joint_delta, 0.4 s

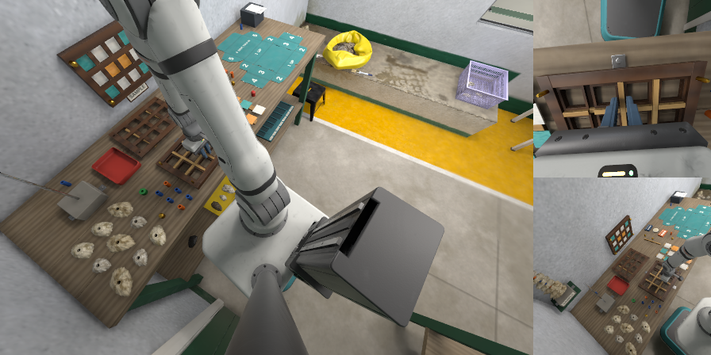R joints 8 21 137 1 21 -18, 409 -46 853, 0 0 -100, -17 99 0, 15. Torso joints 477. Base. Camera -38 104 1486, 26 -32 -91, -77 -63 0

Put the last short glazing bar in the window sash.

R544498402498600453500 B500500500
